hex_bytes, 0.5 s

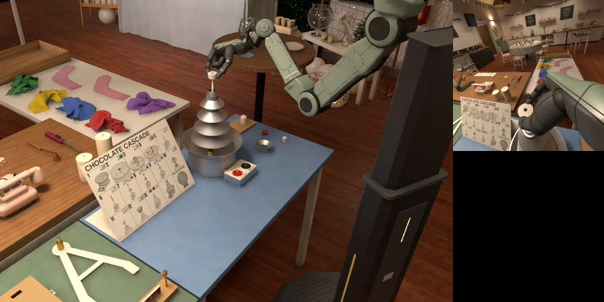R -33 673 1540, -41 72 -56, -80 1 59, 17, tips 20 30 148, 20 79 150, 8 54 76, -13 52 67. Base. Camera 1113, 2 56 83, 100 -3 0

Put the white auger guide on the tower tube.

7A97FB8648077E5807FB8800800800800800800800800800800800800800800800
